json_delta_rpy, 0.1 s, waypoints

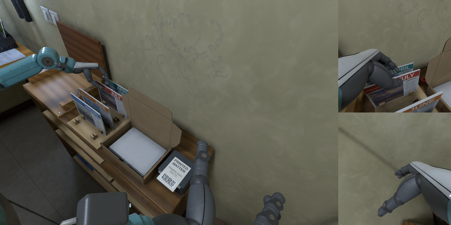R 498 -372 476, 96 27 -10, 23 -93 -28, 96, tips 15 -12 123, 21 106 124, 4 106 125. L 605 274 198, 20 -57 -80, -98 -16 -13, 19, tips 15 -30 124, 21 -64 126, 4 -64 125. Base. Camera 350 -372 700, 51 47 -72, 72 -70 6

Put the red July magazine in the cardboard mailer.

{"right": {"position": {"x": 0.2, "y": -0.4, "z": -0.6}, "rotation": {"roll": 0.0, "pitch": 0.0, "yaw": -0.2}}, "left": {"position": {"x": 16.7, "y": 20.0, "z": -12.0}, "rotation": {"roll": -0.5, "pitch": -0.5, "yaw": -1.0}, "thumb": {"thumb_x": 0.0, "thumb_y": -0.1, "thumb_z": 0.4}, "index": {"index_x": 0.0, "index_y": 0.2, "index_z": 0.2}, "middle": {"middle_x": 0.9, "middle_y": 0.0, "middle_z": 0.6}}, "base": {"forward": -0.3, "left": 0.3, "turn_left": 0.0}}
